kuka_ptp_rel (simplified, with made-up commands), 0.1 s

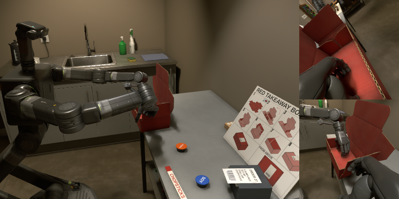R joints 98 44 -88 64 131 -74 -29, 563 -213 983, -33 29 -90, 61 79 3, 64, tips 15 7 124, 21 86 125, 4 87 125, -12 88 121, -28 89 109. L joints 79 18 -67 57 93 -69 -45, 611 38 867, 0 -1 -100, -23 97 -1, 63, tips 15 -7 124, 20 -86 125, 4 -84 125, -13 -85 121, -27 -88 109. Torso joints 239. Base. Camera 475 -1257 1530, 11 91 -40, 99 -14 -3

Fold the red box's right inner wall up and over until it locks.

R: PTP_REL {A1 0.51, A2 -4.22, A3 0.45, A4 -6.08, A5 -0.98, A6 -2.83, A7 -4.24}
R: GRIP(71.6)
R: SET_thumb({thumb_x -0.1, thumb_y -2.5, thumb_z -0.1})
R: SET_index({index_x -0.3, index_y 3.5, index_z -0.2})
R: SET_middle({middle_x 0.0, middle_y 2.4, middle_z 1.0})
R: SET_ring({ring_x 0.0, ring_y 2.9, ring_z 0.0})
R: SET_little({little_x -1.0, little_y 2.2, little_z -0.7})
L: PTP_REL {A1 0.01, A2 -0.03, A3 0.00, A4 -0.07, A5 0.02, A6 -0.01, A7 -0.04}
L: GRIP(60.5)
